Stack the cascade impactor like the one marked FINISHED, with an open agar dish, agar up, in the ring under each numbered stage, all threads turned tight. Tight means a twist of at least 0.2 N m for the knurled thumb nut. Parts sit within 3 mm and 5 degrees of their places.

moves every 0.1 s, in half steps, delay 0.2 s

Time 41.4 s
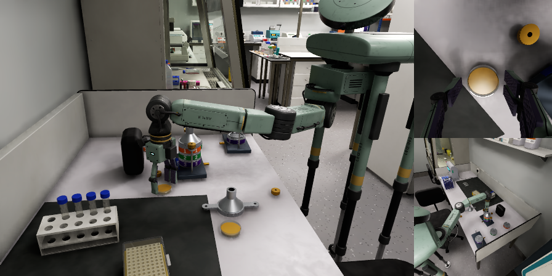C523 R473629446500600500548500588069e562581459

R500500500500500500482
hold
hold
hold
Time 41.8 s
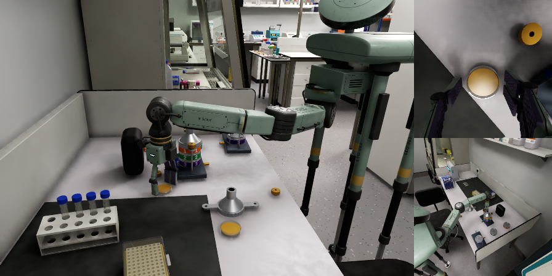C523 R473630446500600500548500588061e562581459

hold
hold
R500494500
R500474500
R500448500
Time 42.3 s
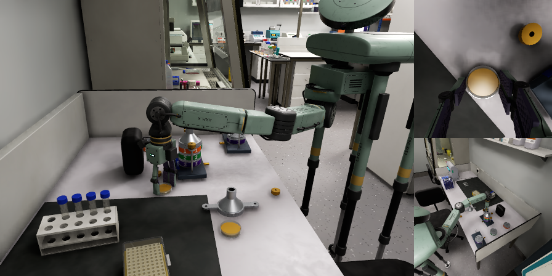C523 R473630446500600500548500588054e562581459

R500418500
R500400500
R500388500
R500388502
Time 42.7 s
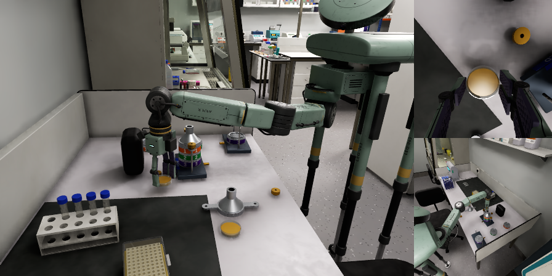C523 R473617446500600500548500588054e560573463

R504390508
R512394518
R529414541
R544442565
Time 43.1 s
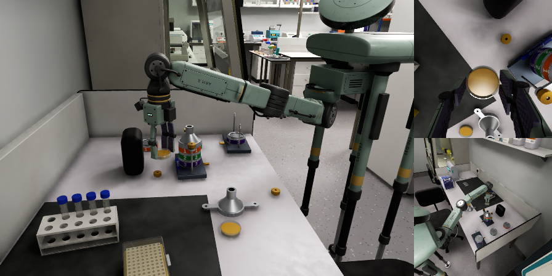C523 R474593447500600500548500588054e556561472

R556468580
R564488590e562504444
R567500594e555508452
R565502592
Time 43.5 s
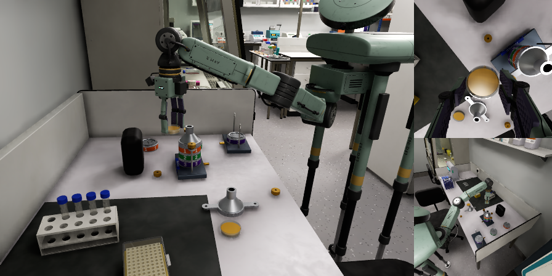C523 R483582461499600499548502588054e568557462

R565502592
R565502592
R565502594
R563502594
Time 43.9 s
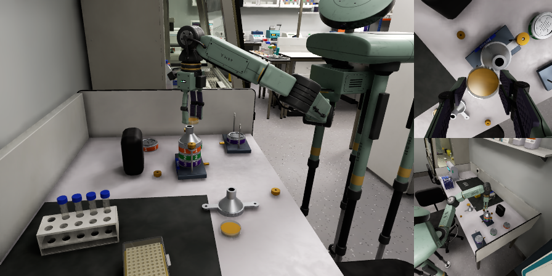C523 R497582481499600499548501588054e578557456

R565506594
R562514590
R562524590
R562534590
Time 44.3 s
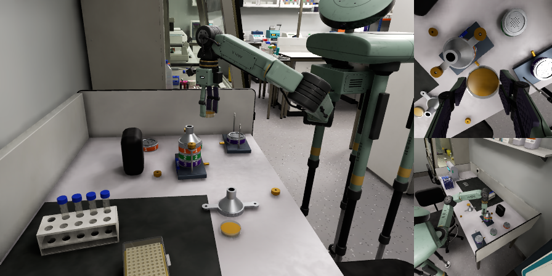C523 R511583500499600499548501588054e582555455

R558542586
R556548582
R556552582
R556554582
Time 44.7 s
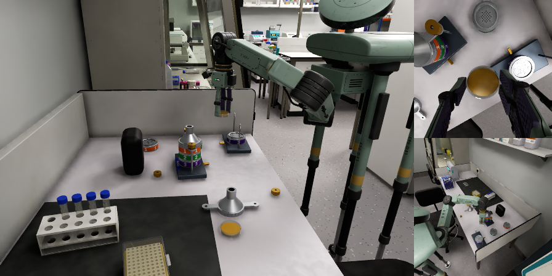C523 R525591521499600499548501588054e582555455

R550560577
R544566565
R531564543
R515552520e478534497
